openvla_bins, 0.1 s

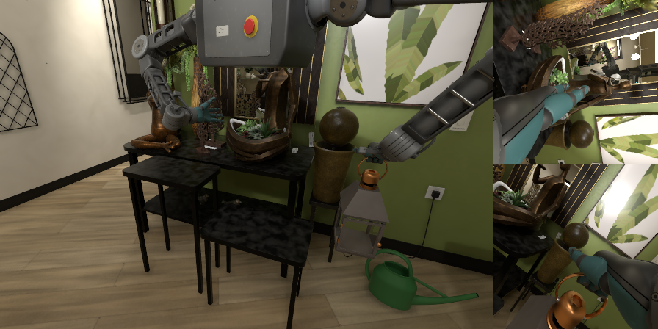R 416 16 789, 9 72 68, 26 -68 69, 0, tips 62 97 80, 22 50 75, 5 52 71, -12 49 75. L -94 -245 970, 95 -31 5, 4 -2 -100, 48, tips 69 -88 87, 34 -145 95, 6 -157 97, -23 -147 94. Base. Camera 1168, 2 -93 -37

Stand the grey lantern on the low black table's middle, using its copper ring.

123 127 131 128 127 128 0 128 128 128 128 128 128 128 128 128 128 128 128 128 128 128 128 128 128 128 128 128 128 128 128 128 128 128 128 128 128 128 128 128 128
